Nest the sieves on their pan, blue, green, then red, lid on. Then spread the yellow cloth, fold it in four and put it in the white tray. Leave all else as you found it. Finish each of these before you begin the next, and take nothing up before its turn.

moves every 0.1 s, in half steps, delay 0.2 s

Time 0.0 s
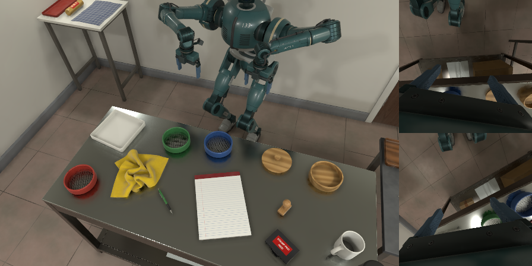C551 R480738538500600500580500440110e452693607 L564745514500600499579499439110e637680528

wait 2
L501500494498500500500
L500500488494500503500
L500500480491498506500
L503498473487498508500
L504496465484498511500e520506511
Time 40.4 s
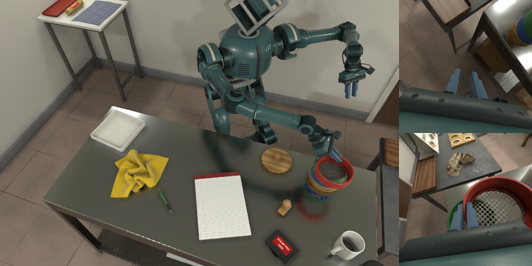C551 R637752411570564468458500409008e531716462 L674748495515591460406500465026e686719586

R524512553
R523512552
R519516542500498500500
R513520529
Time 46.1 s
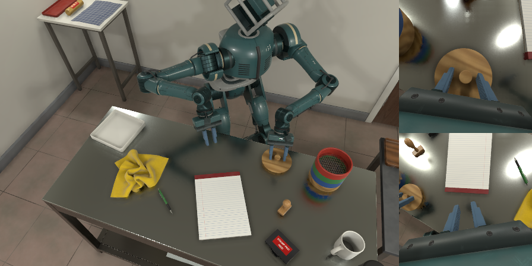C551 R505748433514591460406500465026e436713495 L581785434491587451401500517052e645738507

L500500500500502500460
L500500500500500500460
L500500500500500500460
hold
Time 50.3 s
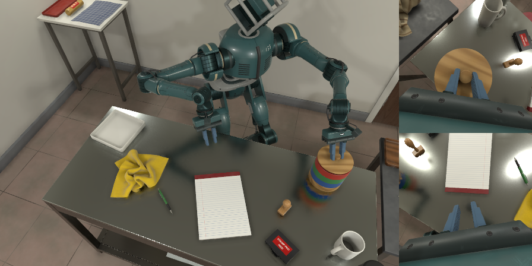C551 R505748433514591460406500465026e435713495 L632749409508587451401500483027e648717506

L500510500
L500506500
hold
hold
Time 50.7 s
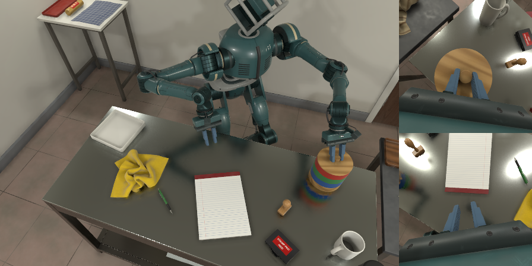C551 R505748433514591460406500465026e435713495 L632751409508587451402500483027e649719507

L500506500500500500517
hold
hold
hold
hold
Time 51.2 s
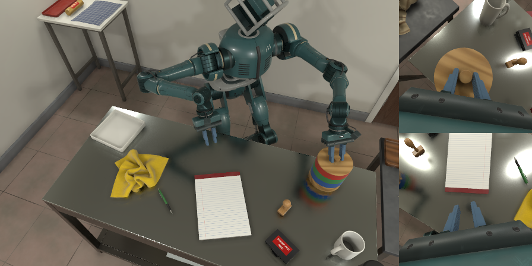C551 R505748433514591460406500465026e435713495 L632752409508587451402500483037e649719507

hold
L500482500
L500448500
L508436520500500500503
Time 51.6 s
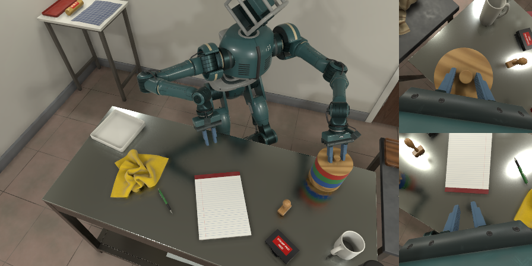C551 R505748433514591460406500465026e435713495 L632752409509587451402500483044e649719507

L519452556
L530480583503498500500
L532500598
L534510602
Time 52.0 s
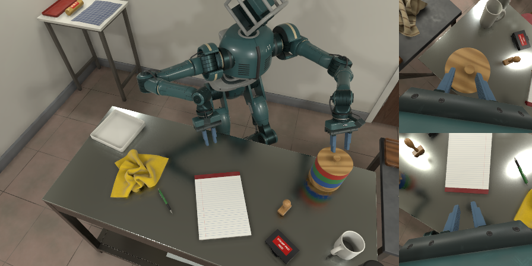C551 R505748433515591460406500465026e435713495 L635741417509586451402500482047e654715510

L535514604
L535514604504500502500
L533514605
L533514605
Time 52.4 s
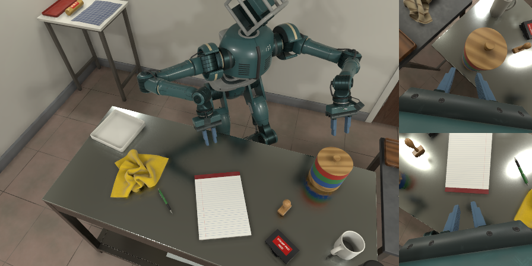C551 R505748433515591461406500465026e435713495 L642743439509587451402500482047e671718526

L533514605
L532514603504500502500
L535514604e532498603
L532512598
